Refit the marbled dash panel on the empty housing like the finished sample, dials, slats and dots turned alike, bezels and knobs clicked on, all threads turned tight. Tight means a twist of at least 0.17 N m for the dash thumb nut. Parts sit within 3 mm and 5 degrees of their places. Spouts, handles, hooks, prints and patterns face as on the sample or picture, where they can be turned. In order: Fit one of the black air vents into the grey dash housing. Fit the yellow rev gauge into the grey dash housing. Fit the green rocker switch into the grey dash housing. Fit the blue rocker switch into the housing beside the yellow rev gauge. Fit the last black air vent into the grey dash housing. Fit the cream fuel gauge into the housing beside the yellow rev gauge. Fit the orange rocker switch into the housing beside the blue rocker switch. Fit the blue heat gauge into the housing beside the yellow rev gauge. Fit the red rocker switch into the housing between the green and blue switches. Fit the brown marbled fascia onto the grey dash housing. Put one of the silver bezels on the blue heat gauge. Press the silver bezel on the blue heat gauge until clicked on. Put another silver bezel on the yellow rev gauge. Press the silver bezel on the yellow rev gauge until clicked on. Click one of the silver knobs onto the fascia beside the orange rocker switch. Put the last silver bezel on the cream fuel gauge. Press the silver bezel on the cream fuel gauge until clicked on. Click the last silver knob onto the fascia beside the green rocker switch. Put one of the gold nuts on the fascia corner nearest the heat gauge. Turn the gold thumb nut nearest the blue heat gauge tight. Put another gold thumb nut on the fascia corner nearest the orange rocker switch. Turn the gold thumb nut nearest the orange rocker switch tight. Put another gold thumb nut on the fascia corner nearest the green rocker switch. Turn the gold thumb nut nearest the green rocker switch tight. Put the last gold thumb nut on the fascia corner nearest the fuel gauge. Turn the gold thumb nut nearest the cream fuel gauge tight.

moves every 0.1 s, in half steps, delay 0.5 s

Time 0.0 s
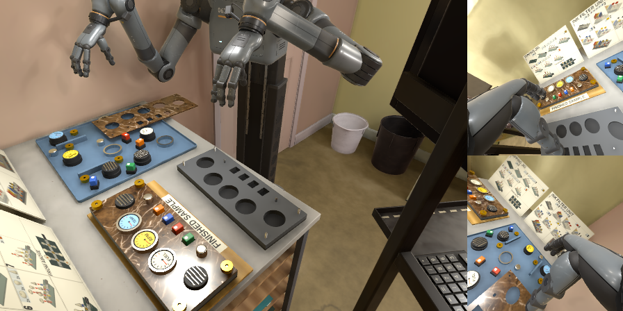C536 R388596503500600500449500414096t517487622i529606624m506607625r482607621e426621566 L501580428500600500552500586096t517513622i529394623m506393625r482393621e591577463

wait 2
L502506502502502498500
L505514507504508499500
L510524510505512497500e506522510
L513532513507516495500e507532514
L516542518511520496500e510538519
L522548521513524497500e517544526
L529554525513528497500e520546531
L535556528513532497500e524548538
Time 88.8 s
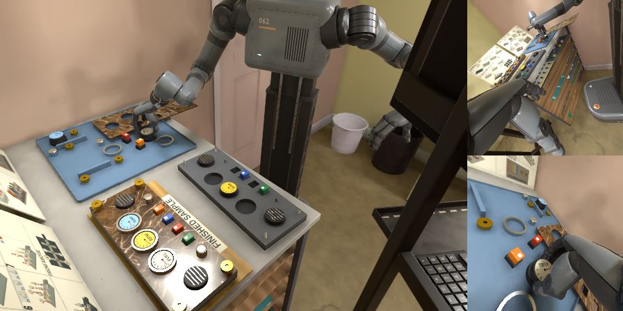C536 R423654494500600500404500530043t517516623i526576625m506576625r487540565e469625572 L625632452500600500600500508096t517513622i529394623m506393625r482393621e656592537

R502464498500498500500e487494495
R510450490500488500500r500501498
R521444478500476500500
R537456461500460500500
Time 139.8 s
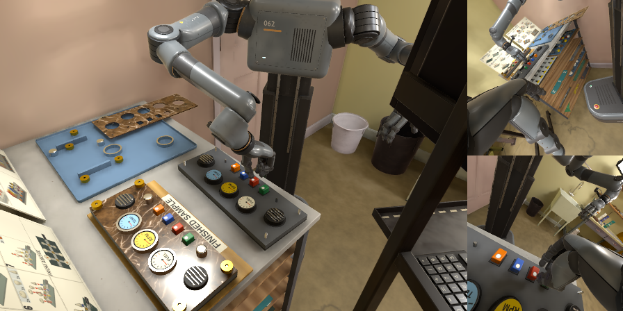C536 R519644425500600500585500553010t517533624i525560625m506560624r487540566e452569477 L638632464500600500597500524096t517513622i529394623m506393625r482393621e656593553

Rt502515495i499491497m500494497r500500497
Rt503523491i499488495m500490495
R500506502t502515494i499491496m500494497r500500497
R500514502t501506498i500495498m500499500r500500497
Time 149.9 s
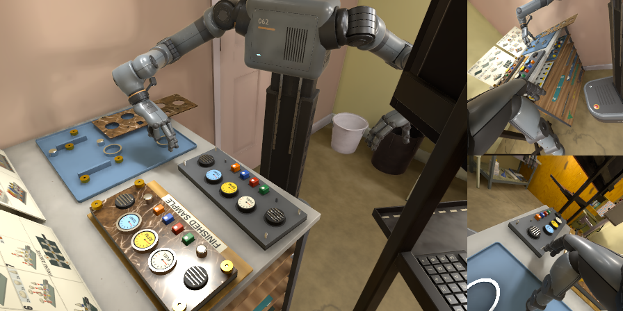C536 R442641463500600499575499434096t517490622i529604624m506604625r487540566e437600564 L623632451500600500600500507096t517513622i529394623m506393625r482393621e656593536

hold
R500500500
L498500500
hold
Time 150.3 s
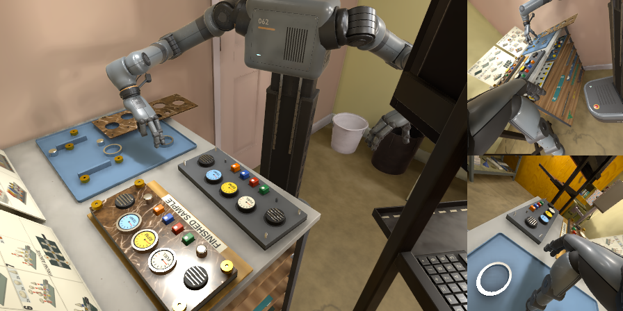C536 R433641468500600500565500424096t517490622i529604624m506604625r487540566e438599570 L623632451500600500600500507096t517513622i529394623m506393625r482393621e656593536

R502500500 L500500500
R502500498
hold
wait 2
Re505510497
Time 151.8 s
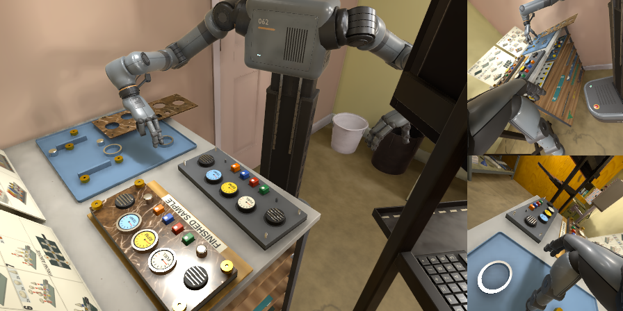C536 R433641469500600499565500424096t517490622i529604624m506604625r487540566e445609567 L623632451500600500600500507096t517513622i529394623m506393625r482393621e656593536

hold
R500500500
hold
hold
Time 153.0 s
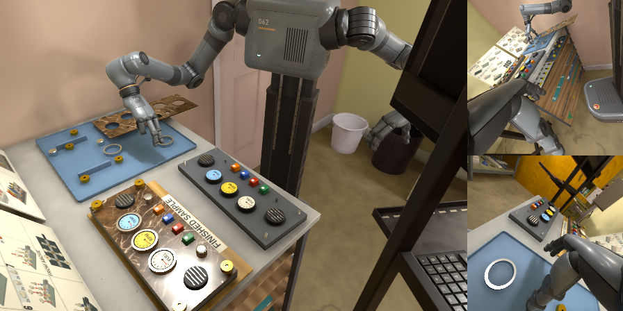C536 R432642472500600500565501424096t517490622i529604624m506604625r487540567e458623558 L623632451500600500600500507096t517513622i529394623m506393625r482393621e656593536

R477500612e529472572
R478502608e525462571
R481508596e523464562
R482518582
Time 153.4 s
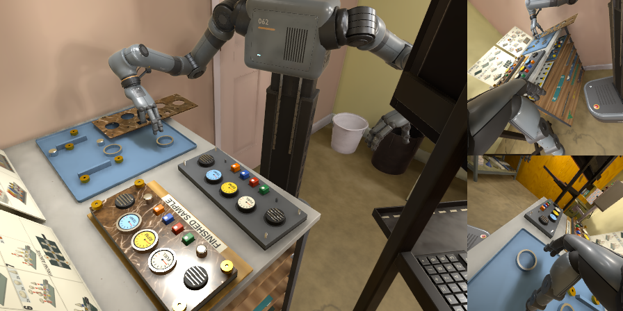C536 R428641491500600500565500424096t517490622i529604624m506604625r487540567e460619575 L623632451500600500600500507096t517513622i529394623m506393625r482393621e656593536

R487530559
R492538535
R497534516
R499524504
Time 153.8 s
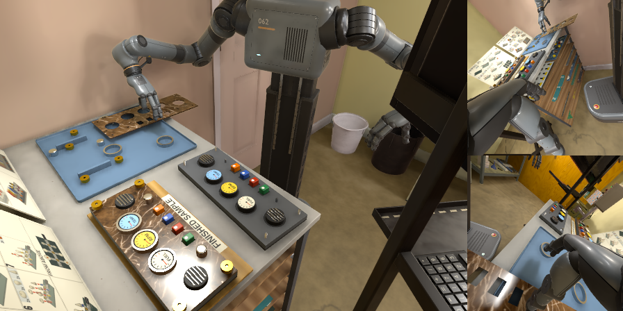C536 R423642515500600499565500424096t517490622i529604624m506604625r487540567e465612592 L623632451500600500600500506096t517513622i529394623m506393625r482393621e656593536

R500514500
R500506500
hold
R500500500
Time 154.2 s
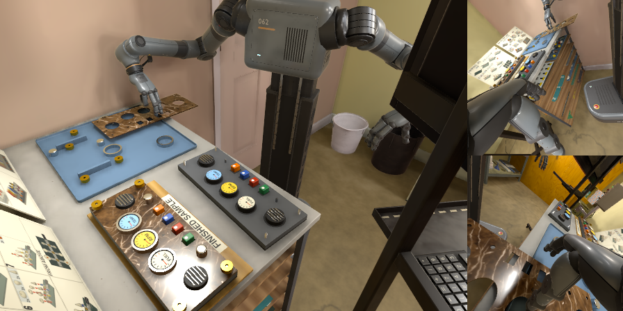C536 R420647529500600499565500424096t517490622i529604624m506604625r487540567e470609599 L623632451500600500600500507096t517513622i529394623m506393625r482393621e656593536

hold
hold
R499506496498500502500t500509501i500495501m500495500
R499514494495498503500
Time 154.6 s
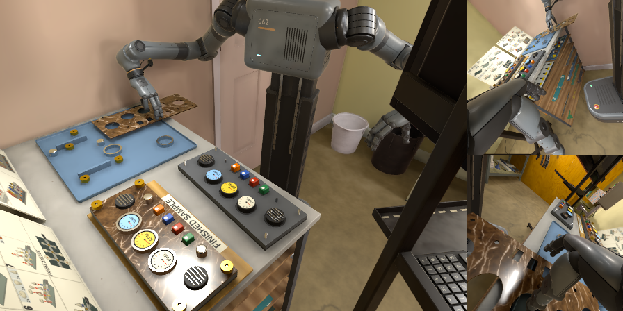C536 R420651529500600500565500424096t517490622i529604624m506604625r487540567e471610598 L623632451500600500600500507096t517513622i529394623m506393625r482393621e656593536

R499524494t500508501i500495500m500495500
R498530498t500506500i500497499m500495500
R500524500t500505500i500497500m500495500
R500512500t499500500i500495500m500495500
Rt500503500i500498500m500499500
Rt500508501i500498500m500498500r500500498
R500502500t501510501r500500497
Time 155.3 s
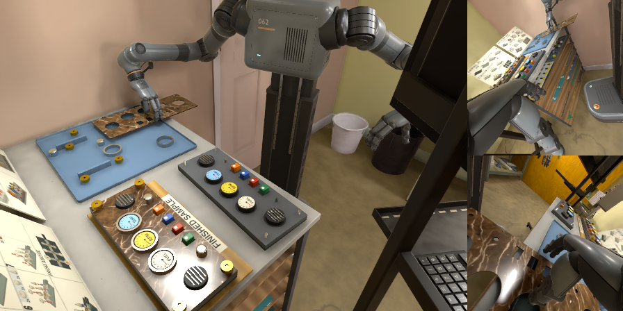C536 R420654528499600498566499425084t517498624i528598625m506599625r487540567e472611598 L623632451500600500600500507096t517513622i529394623m506393625r482393621e656593536

Ri500498501m500497500
Ri500497501r500500497
Rt500507501r500500497
Rt501509501i500495501m500495501
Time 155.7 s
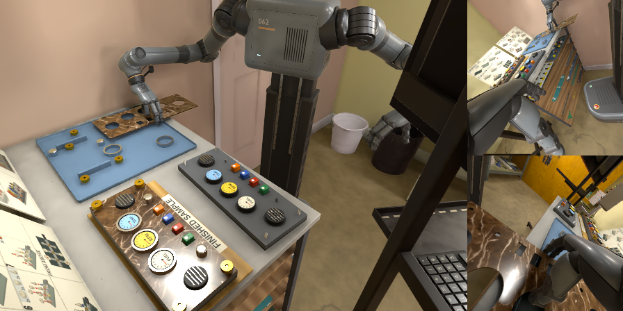C536 R420657528499600498566499425081t517498623i528595625m506597624r487540566e472611597 L623632451500600500600500507096t517513622i529394623m506393625r482393621e656593536

Rt501517501i499491501m500491501r500501498
Rt501526499i499487501m500487500r500501498
Rt501527499r500501498
Rt502527499r500501497
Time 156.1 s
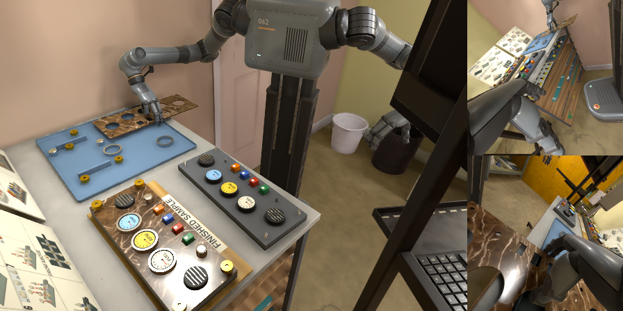C536 R420657528499600498566499425080t517500623i528596625m506597624r487540563e472611598 L623632451500600500600500507096t517513622i529394623m506393625r482393621e656593536

Ri499487501m500487499
Rr500501498
R500500500
R500498500
R498492500
R498484500
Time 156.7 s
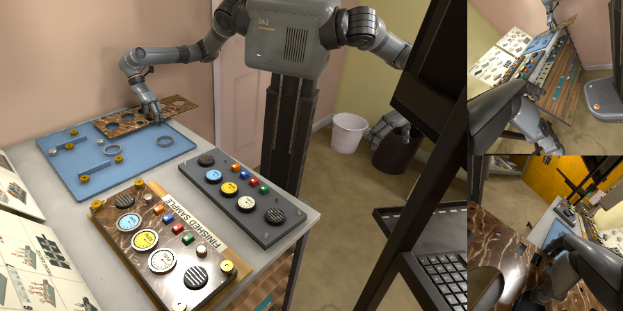C536 R420657528499600498566499425078t517501624i528596625m506597625r487542558e472611598 L623632451500600500600500507096t517513622i529394623m506393625r482393621e656593536

R500480500
R502480500
R502484500
R500490500
hold
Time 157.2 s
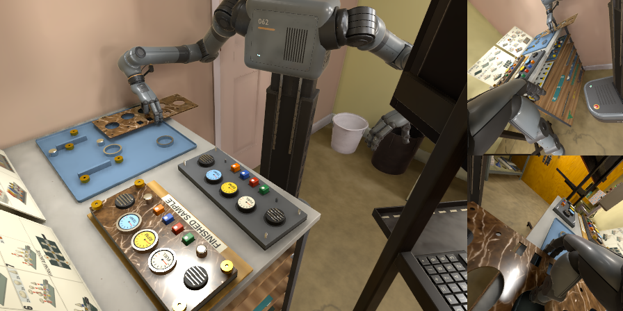C536 R420656528499600498566499424078t517501624i528595625m506597624r486543557e472611598 L623632451500600500600500507096t517513622i529394623m506393625r482393621e656593536

hold
hold
R500488500
R500474498
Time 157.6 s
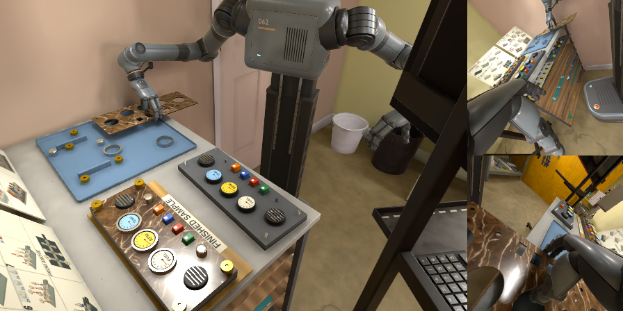C536 R420653528499600498566499425078t517501624i528595625m506597624r486543557e472611598 L623632451500600500600500507096t517513622i529394623m506393625r482393621e656593536

R502458498502498500500
R508448493502496500500
R525452473502488500500e477468513
R548464451502480500500e470468508
R566482435502472500500e469486491
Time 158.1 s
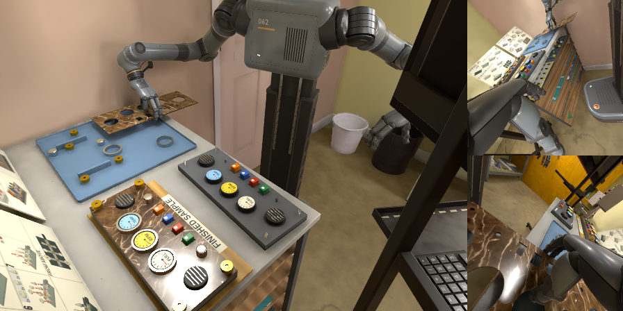C536 R420652528499600498566499425078t517501624i528595625m506597624r486543557e471610598 L623632451500600500600500507096t517513622i529394623m506393625r482393621e656593536

R574492424500466498500
R577498421502466498500
R577500421502466500500
R579498421500466500500
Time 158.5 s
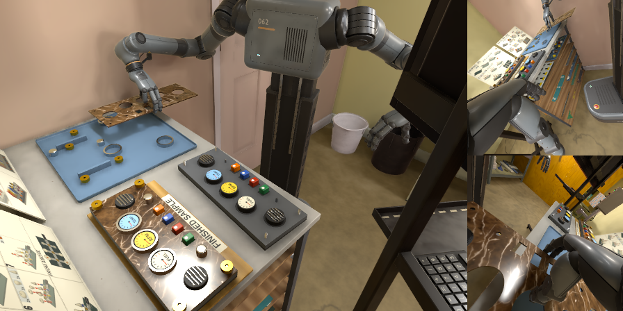C536 R422642526499600498569500427078t517501624i528595625m506597624r486543557e468607599 L623632451500600500600500506096t517513622i529394623m506393625r482393621e656593536

R579498423500466498500
R577498423500466498500
R575498422500466498500
R574498424498468500500
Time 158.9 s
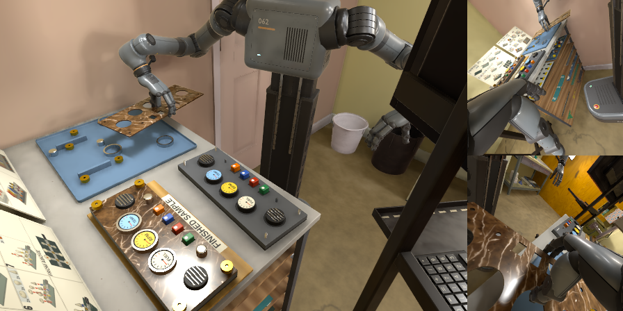C536 R437640511499600500584501445078t517501624i528595625m506597624r486543557e460605595 L623632451500600500600500507096t517513622i529394623m506393625r482393621e656593536

R572498426498470500500e480522407
R571498428498470498500
R571498428498470498500
R574498426498468498500e487502395
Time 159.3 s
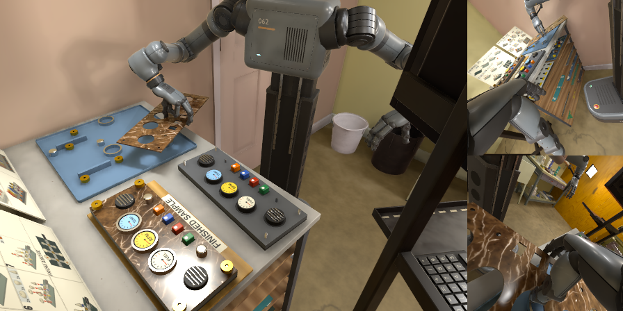C536 R454640494499600501595501468078t517501624i528595625m506597624r486543557e450607582 L623632451500600500600500507096t517513622i529394623m506393625r482393621e656593536

R574496424498468500500e487490391
R574496424500468500500e502494388
R576498425500468498500e518496383
R580498424498466498500e518482383
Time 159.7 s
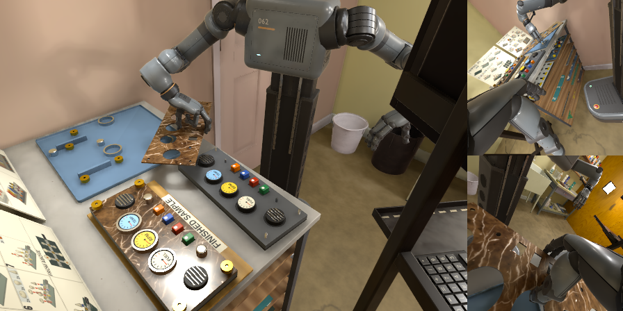C536 R469640478500600501600500492078t517501624i528595625m506597624r486543557e445611562 L623632451500600500600500507096t517513622i529394623m506393625r482393621e656592536

R579498423498466498500e526474385
R574498426498468500500
R571496432498470500500
R562496440498474500500e540466413
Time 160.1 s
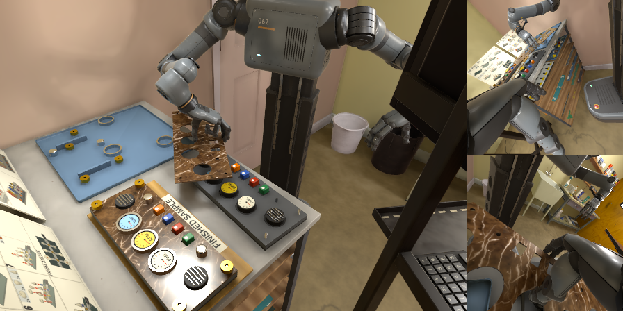C536 R485640462500600502599500516078t517501624i528595625m506597624r486543557e443610538 L623632451500600500600500507096t517513622i529394623m506393625r482393621e656592536

R554498449498478498500e535460426
R542502458498482498500t503526499
R534506467498486500500
R524516477498490500500
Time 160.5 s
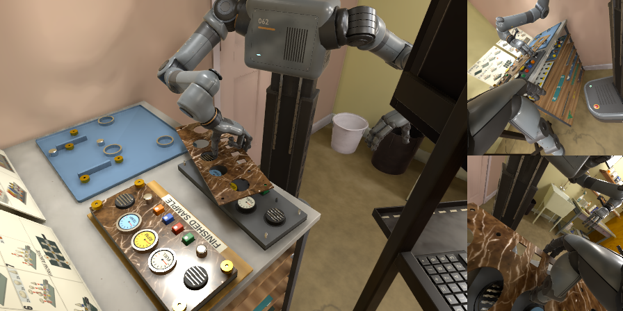C536 R502640446501600502592498540078t517501624i528595625m506597624r486543557e450606513 L623632451500600500600500507096t517513622i529394623m506393625r482393621e656592536

R516522485498494500500
R505522495
R500516498
R498512502
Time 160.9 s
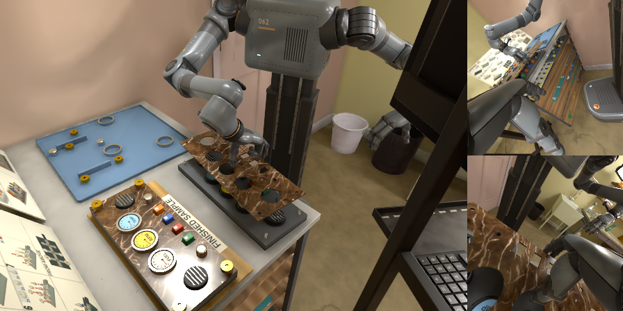C536 R513640434501600502583497555078t517501624i528595625m506597624r486543557e459599496 L623632451500600500600500507096t517513622i529394623m506393625r482393621e656592536

R502506500
R502500500
hold
hold
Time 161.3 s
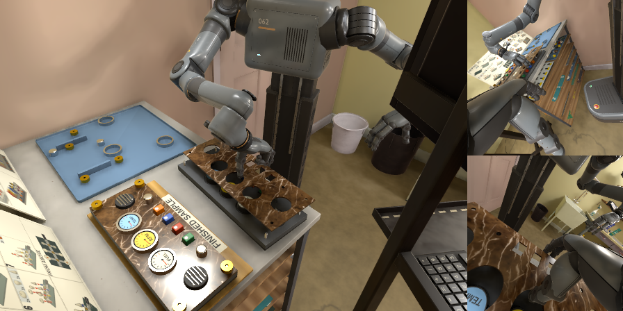C536 R517645430502600502580498560078t518501624i528595625m506596624r486543557e464599492 L623632451500600500600500507096t517513622i529394623m506393625r482393621e656593536

hold
hold
R502502502500496502500
R501504504t500526499m500487500
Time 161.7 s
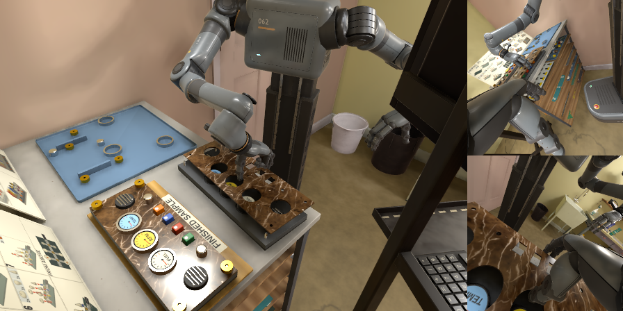C536 R517646430502600502580498559078t518501624i528595625m506596624r486543557e465599492 L623632451500600500600500507096t517513622i529394623m506393625r482393621e656593536

R501510504500496502500
R500516502
R500514500500500500500
R500508500
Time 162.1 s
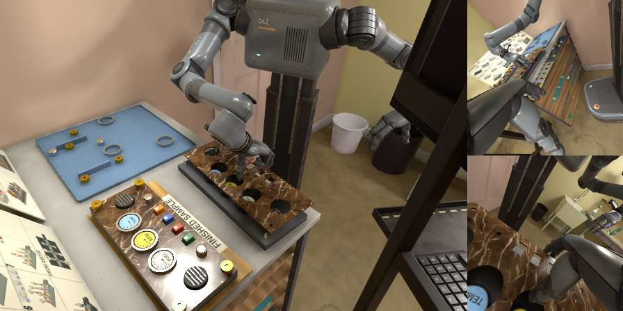C536 R517646430502600501580498560078t518501624i528595625m506596624r486543557e464599492 L623632451500600500600500507096t517513622i529394623m506393625r482393621e656593536

R500504500
hold
hold
hold
